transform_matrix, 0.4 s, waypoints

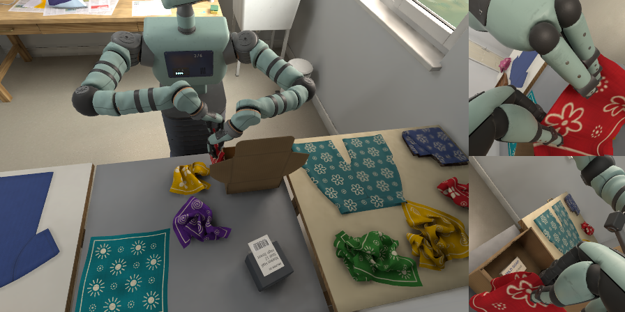R 411 68 1020, 14 1 -99, -3 100 1, 0, tips 12 31 106, 18 44 106, 4 44 107. L 487 67 1002, 14 1 -99, -2 100 0, 0, tips 12 -32 106, 17 -44 106, 2 -43 108. Base. Camera 1011 1 1704, -58 14 -80, 15 99 6
right matrix: -0.989 -0.025 0.144 0.411 -0.024 1.000 0.010 0.068 -0.145 0.007 -0.989 1.020; gripper: 0.000; thumb: 0.012 0.031 0.106; index: 0.018 0.044 0.106; middle: 0.004 0.044 0.107
left matrix: -0.990 -0.022 0.136 0.487 -0.021 1.000 0.006 0.067 -0.136 0.003 -0.991 1.002; gripper: 0.000; thumb: 0.012 -0.032 0.106; index: 0.017 -0.044 0.106; middle: 0.002 -0.043 0.108
base: 0.000 0.000 0.000

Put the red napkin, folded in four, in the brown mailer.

right matrix: -0.990 -0.025 0.138 0.411 -0.025 1.000 0.003 0.069 -0.138 0.000 -0.990 0.952; thumb: 0.014 0.048 0.101; index: 0.017 0.036 0.103; middle: 0.004 0.037 0.104
left matrix: -0.990 -0.022 0.138 0.487 -0.022 1.000 0.004 0.069 -0.138 0.000 -0.990 0.935; thumb: 0.014 -0.050 0.101; index: 0.017 -0.034 0.103; middle: 0.004 -0.034 0.104
